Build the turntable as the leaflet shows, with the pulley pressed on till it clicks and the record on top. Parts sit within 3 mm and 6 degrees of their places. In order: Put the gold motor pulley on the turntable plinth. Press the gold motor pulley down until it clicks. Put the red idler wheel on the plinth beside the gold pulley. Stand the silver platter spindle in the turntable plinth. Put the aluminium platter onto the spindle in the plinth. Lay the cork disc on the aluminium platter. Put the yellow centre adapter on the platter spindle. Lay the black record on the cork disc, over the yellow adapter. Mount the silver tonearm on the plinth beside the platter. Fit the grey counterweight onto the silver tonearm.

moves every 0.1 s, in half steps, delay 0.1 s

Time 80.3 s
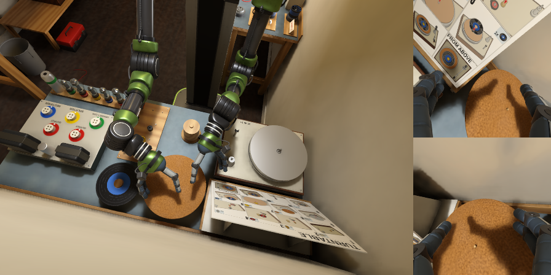C566 R469679275524569432404527494099t500441645i512558647m488558647e446657397 L509675290504567426419459458125t500571645i512430647m488430647e551677412

R467534491 L462534485
R488524497 L484524494
R496512502
R501502502500502500500
hold
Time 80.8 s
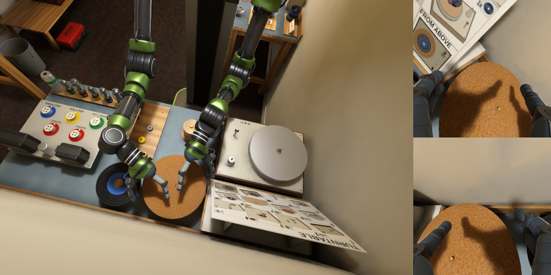C566 R463685272521569431404527499099t500441645i512558647m488558647e445657397 L502681287504567426420458457125t500571645i512430647m488430647e549676411

hold
hold
R502510504499500503500 L500512504498500501500
R503520505 L501524506
R505524506 L498526505
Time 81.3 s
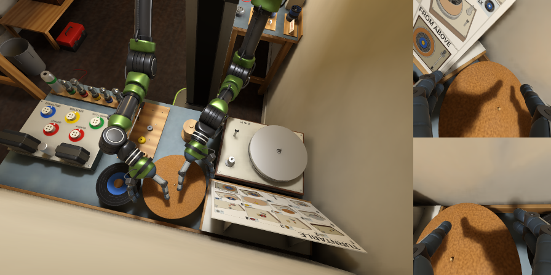C566 R463686273520569431404527499099t500441645i512558647m488558647e445657397 L502682287504567426420457458125t500571645i512430647m488430647e549676412

R510516507 L495518503
R511508506 L488508499
R514502507 L486504498
R514498507 L486500498
R514498507 L488498497
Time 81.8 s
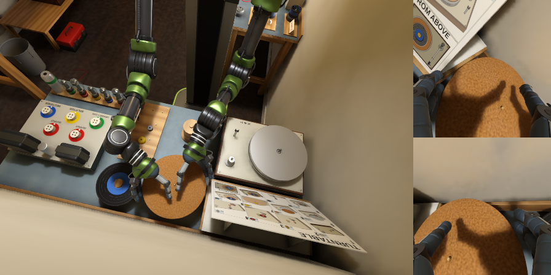C566 R465688273520569431404526499100t500441645i512558647m488558647e446658398 L500685287504567425420457458125t500571645i512430647m488429647e549676412

L491498500
R507496506 L496496500
R504490505m500496500 L499490503m500504501
R502482504 L501482502
R501474502m500494500 L502474504m500506502
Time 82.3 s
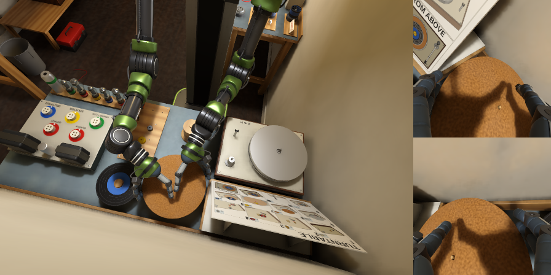C566 R466688274520569431404526499101t500441645i512558647m488562646e447659399 L499684286504567425420457458126t500571645i512430647m488426645e548676411

R499470503 L502472504m500507502
Rm500493501 L502478504m500507503
R501486502 Lm500508503
Rm500493501 Lm500508503
hold
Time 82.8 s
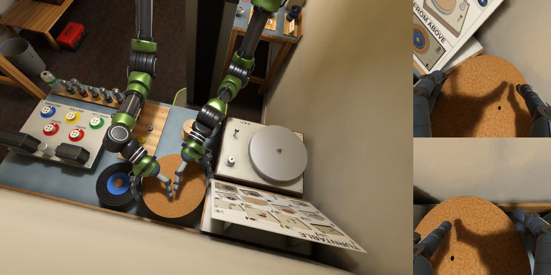C566 R465684274519569431404526499101t500441645i512558647m488560646e447658398 L500681287504567425420457458126t500571645i512430647m488427646e548676410

Rm500492502 Lm500508502
Lm500509502
Rm500492502
Lm500508503
Rm500491501 Lm500508503
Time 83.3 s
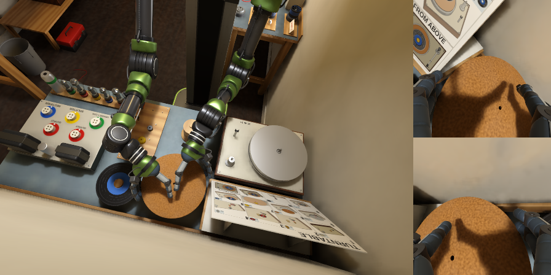C566 R465684274519569431403526499100t500441645i512558647m488560647e447658398 L500681287504567426420458458126t500571645i512430647m488429646e548676410

R504496503
Rm500491501 Lm500509503
Rm500491501
Lm500510503
Rm500490501
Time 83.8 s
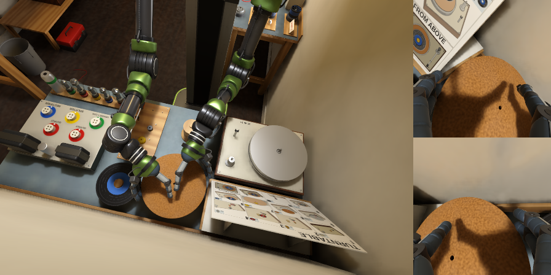C566 R465684274519569431403526499100t500441645i512558647m488559647e447658398 L500681287504567426420458458126t500571645i512430647m488428646e548676410

R505494506 L501494506
R509484520 L504482518501498502500m500511503
R517468536 L511468537
R528450560502498499500 L520450561499496503500
R541438578502496499500 L535438581m500511503
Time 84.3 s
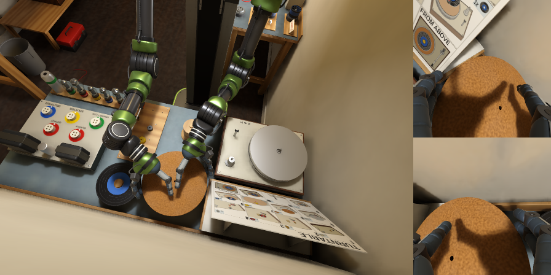C566 R467680278519570431403526499100t500441645i512558647m488559646e447661401 L501677291505567426420458457126t500571645i512430647m488429646e549677413

R562434590 L555432594501496502500
R585438593502496499500m500490501 L577438594501496502500
R608450584502496499500 L600450586501494502500m500511503
R624464572502494499500 L618464573501494502500
R637478557 L630478561501494502500
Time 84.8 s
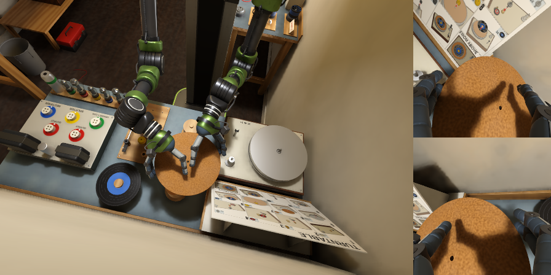C566 R483669294521570432403526496100t500441645i512558647m488559646e453668411 L517666308506567426422457455125t500571645i512430647m488429646e556680426

R645488545502496499500 L637488548501494502500m500512503
R650496533502496499500 L641496538501494502500
R651502526502494499500 L642502531
R653508521m500489501 L643506523501494502500
R652510517501496497500 L644510519
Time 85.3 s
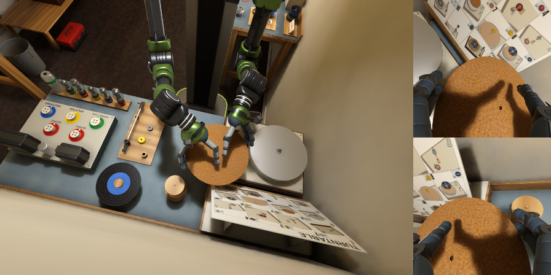C566 R511669300523571433403525493100t500441645i512558647m488559646e464668413 L545666315508568427423458452125t500571645i512430647m488430646e561681437

R653512515501496497500 L645512516501494502500
R653514515502496499500 L645514516500494500500
R653516515502494499500 L643516517500494500500
R653518515 L644518519501494502500
R652520517501494497500 L642520520501494502500
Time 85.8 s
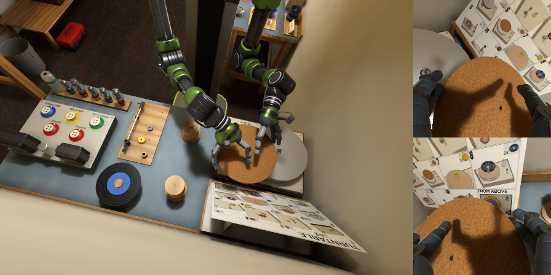C566 R541672302525572435404525491100t500441645i512558647m488558646e475664411 L574669318510569428425458449125t500571645i512430647m488430646e561681439

R651520520 L643520522
R651520524501496497500 L641522527500494500500
R645522532502496499500 L634522532500494500500
R631522538 L622524538
R607524540500496500500 L600524539501496502500
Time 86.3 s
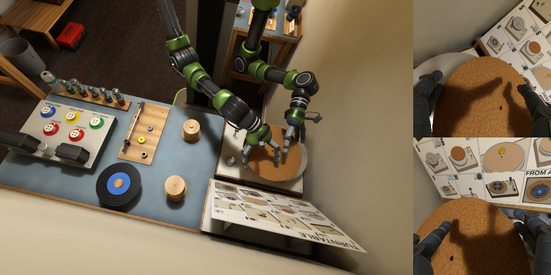C566 R569677306527572436404525488100t500441645i512558647m488558646e489658409 L602674323513569429427458447125t500571645i512430647m488430646e563681435

R573528534 L566528533m500511504
R545528525 L535528523
L513520514
R509510509501500497500
hold
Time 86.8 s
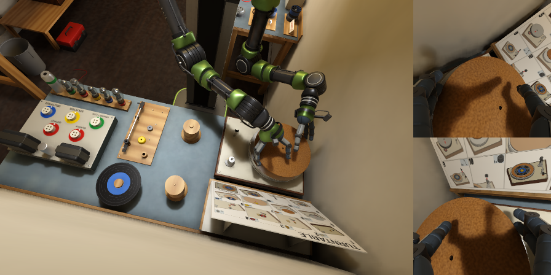C566 R579682310527572436404525487100t500441645i512558647m488558646e493657410 L611678327513569429427458446125t500571645i512430647m488429647e564681435

Rm500489502
Lm500512503
hold
hold
R501498506498500496500 L495500503497498499500
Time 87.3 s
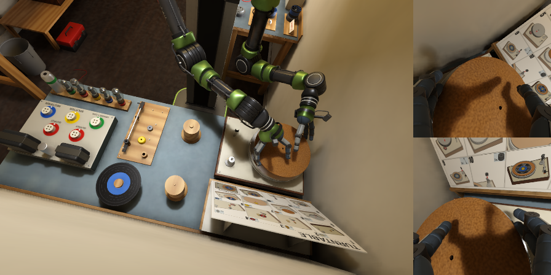C566 R579682310528572437404525487100t500441645i512558647m488558647e493657410 L612679327513569429427458445125t500571645i512430647m488430647e564681436

R501502506496500495500m500488501 L493504503495498498500m500511502
R501510506 L493512503
R501516506 L495518503496500500500
R503520505 L495522503
R503522505 L496522502
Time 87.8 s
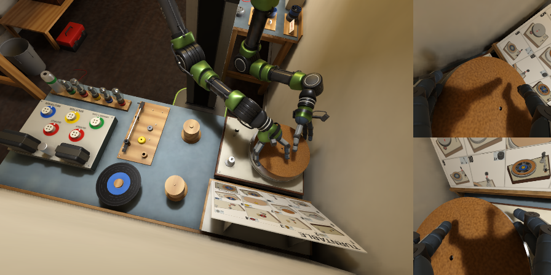C566 R579685310529571435404526486100t500441645i512558647m488558647e492658411 L611681327515568428427458446125t500571645i512430647m488429646e562681437

R502520504 L495522503
R502518504m500489500 L496518502
L495512503
R503504505
Lm500511503
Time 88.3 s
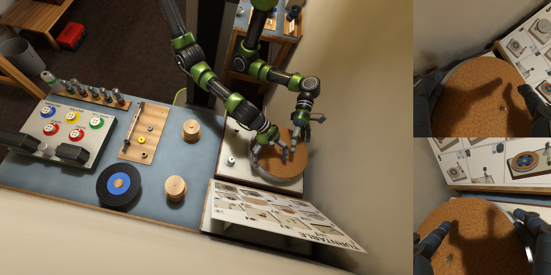C566 R579688310529570435404526486099t500441645i512558647m488558646e492658411 L611685328515568428427458446125t500571645i512430647m488430646e561681438

Rm500489501
hold
hold
R497498504 L502498504m500511504
R491498500 L507498506
R488498497m500489502 L511498508
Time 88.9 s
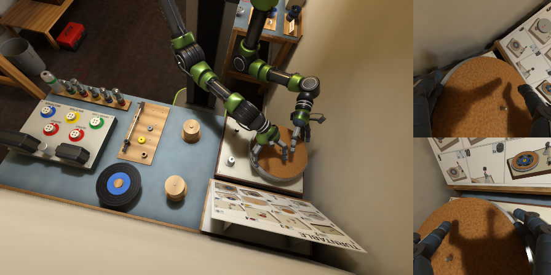C566 R578688310529570435404526486099t500441645i512558647m488557646e491658411 L612685328515568428427458446124t500571645i512430647m488431647e561681438

R485496496 L511494510m500508502
R485482496499502498500m500493501 L506480508498502501500
R480466496t500501500i500499500 L495462509497504499500t500495500i500504500m500499499
R458454495500506500500m500498500 L462456509496510497500t500488500i500512500m500494498
R430452493501512502500m500504499 L425458511495516494500t500488500i500512500m500492498
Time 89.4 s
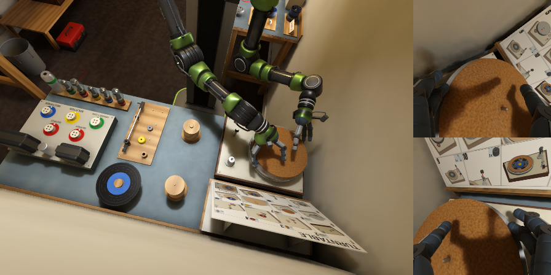C566 R576685309529570435405527486094t500441645i512558647m488548648e490659411 L613682329514567427426458447117t500569646i512432647m488437649e562681438

R403460490501516502500m500507499 L389472512495524489500t500488500i500511500
R382468489501520502500m500507499 L367482514493530486500t500488500i500511500m500497499
R370478486501522502500 L356492514491532486500t500488500i500512500
R367484485502522504500m500503500 L355500515491532486500t500488500i500511500
R365490486502522504500 L355504515491532486500t500488500i500512500m500499500
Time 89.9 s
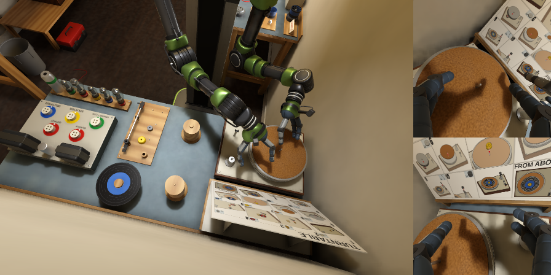C566 R555679306520571433403526498097t500442645i512557647m488555647e481665415 L590677331506563423415462463092t500549646i512451647m488430647e555680448

R365492486502522504500 L356506514491534486500t500488500i500512500
R365494486502522504500 L356506514491534486500t500488500i500512500
R365494486502522504500 L355508515491534486500t500499500i500501500m500503501
R365496486502522504500 L354510513491534486500t500495499i500503499m500509501
R365496486501522502500 L354510513491534486500t500497500i500504500m500507500
